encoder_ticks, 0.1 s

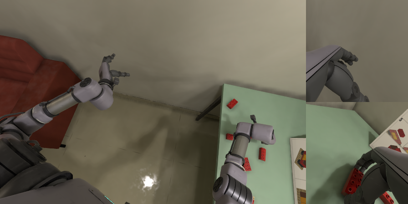R joints 34 3 40 -33 -55 69, 623 -383 22, 0 0 -100, 57 -82 0, 62, tips 15 7 125, 24 83 126, 5 84 125, -11 40 67, -27 38 60. L joints -19 48 131 159 68 -53, 462 401 247, 83 -5 -56, -23 -94 -25, 96, tips 15 12 123, 26 -106 124, 5 -106 125, -16 -106 122, -40 -102 103. Torso joints 525. Base. Camera 206 31 832, 30 20 -93, 56 -83 0
2431,2082,2502,1668,1422,2838,62,15,7,125,24,83,126,5,84,125,-11,40,67,-27,38,60,1837,2596,3542,3860,2824,1441,96,15,12,123,26,-106,124,5,-106,125,-16,-106,122,-40,-102,103,525,0,0,2048

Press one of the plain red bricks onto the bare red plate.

2431,2082,2502,1668,1422,2838,44,17,34,121,23,73,125,5,72,123,-11,40,64,-27,38,58,1838,2596,3542,3860,2824,1441,96,15,12,123,26,-105,124,5,-106,125,-16,-106,122,-40,-102,103,525,0,0,2048
